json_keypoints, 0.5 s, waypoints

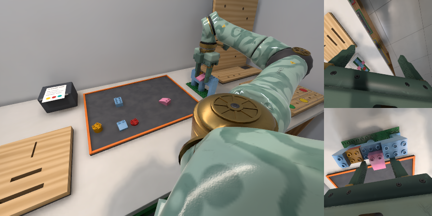R 199 -700 95, 0 1 -100, -68 73 1, 58. L 511 110 236, 1 0 -100, 0 100 0, 110. Base. Head -73 39. Camera 207 -82 389, 23 -74 -64, -96 -29 0
{"right": {"points": [199.9, -701.2, 215.0, 225.8, -728.7, 94.6, 172.9, -671.5, 95.4]}, "left": {"points": [509.9, 110.3, 356.0, 510.4, 174.8, 235.8, 510.7, 44.8, 236.3]}, "base": [0.0, 0.0, 0.000], "head": [-1.273, 0.688]}

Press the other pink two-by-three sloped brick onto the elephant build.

{"right": {"points": [202.5, -698.9, 249.3, 231.3, -723.4, 129.0, 172.6, -672.2, 129.7]}, "left": {"points": [510.0, 110.5, 355.9, 510.6, 175.1, 235.7, 510.9, 45.1, 236.1]}, "base": [-0.2, 0.0, 0.000]}
